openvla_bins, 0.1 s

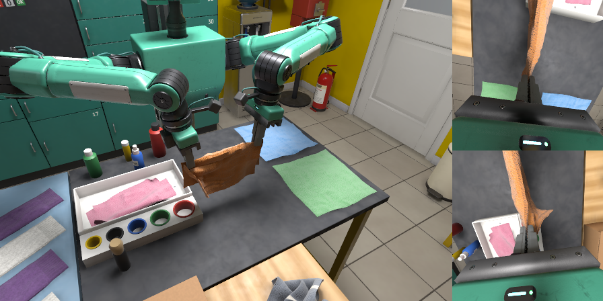R -94 29 715, 12 74 66, 46 54 -70, 3. L 87 -28 789, -13 83 55, -47 -54 70, 2. Base. Camera 667, 1 -79 -61

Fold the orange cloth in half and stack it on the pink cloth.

116 125 129 128 128 128 0 116 125 129 128 128 128 0 128 128 128
